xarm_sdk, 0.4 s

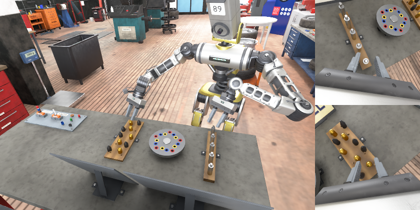R 549 -334 70, 56 -12 -82, -21 -98 0, 39. L 412 97 106, 56 -19 -81, -32 -95 0, 42. Base. Camera 1109 260 680, -67 -48 -56, -55 83 -5
right.set_servo_cartesian([548.6, -334.0, 69.5, -180.0, -35.0, -12.4])
right.set_gripper_position(303)
left.set_servo_cartesian([412.3, 96.9, 105.8, 179.9, -36.1, -18.8])
left.set_gripper_position(322)
base.move(0.0, 0.0, 0.0)

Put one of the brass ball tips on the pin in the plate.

right.set_servo_cartesian([548.6, -333.9, 69.6, -180.0, -35.0, -12.4])
left.set_servo_cartesian([412.6, 97.1, 71.6, 179.9, -36.1, -18.9])
base.move(-0.1, 0.0, 0.0)
